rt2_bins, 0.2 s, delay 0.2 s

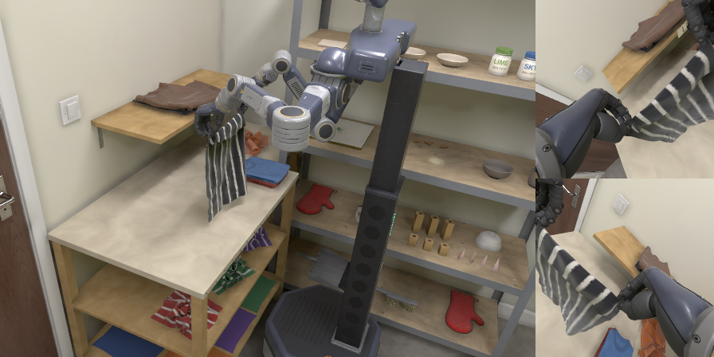R 447 48 1200, 10 2 -99, 97 23 11, 0, tips 14 41 124, 22 50 125, 6 44 123, -13 47 122, -27 49 109. L 443 275 1199, 10 -2 -99, -97 23 -10, 0, tips 15 -43 122, 21 -56 125, 5 -56 124, -12 -52 122, -28 -55 109. Base. Camera -242 1466 1837, 32 -80 -50, -91 -41 7

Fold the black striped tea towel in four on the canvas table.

0 128 128 128 128 128 128 255 128 128 128 128 128 128 128 128 128 128 128 128 128 128 128 128 128 128 128 128 128 255 128 128 128 128 128 128 128 128 128 128 128 128 128 128 128 128 128 128
